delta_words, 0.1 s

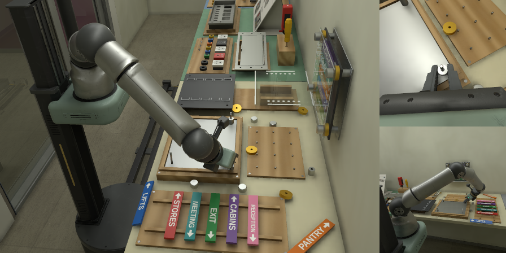R 58 744 835, 35 76 54, 84 0 -54, 18. Base. Camera 786, -4 59 81, 100 7 0

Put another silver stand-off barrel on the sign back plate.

R right 0 open 15
